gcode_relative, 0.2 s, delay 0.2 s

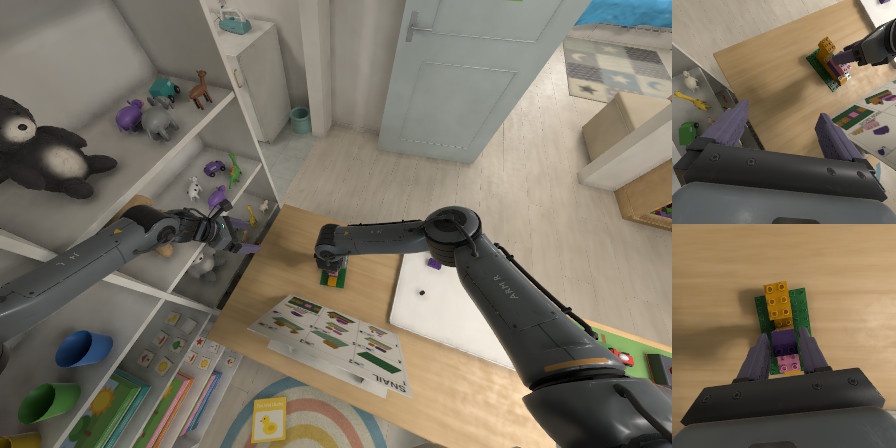R 518 -91 83, 30 -14 -94, -42 -91 0, 41. L 613 173 235, 13 -54 -83, -96 -29 4, 94. Base. Camera 224 -17 890, 48 -13 -87, -26 -97 0

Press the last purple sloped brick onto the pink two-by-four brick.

T1 G91 G1 X-12.7 Y-30.3 Z13.9 A0.2 B0.7 C3.5 S44.7
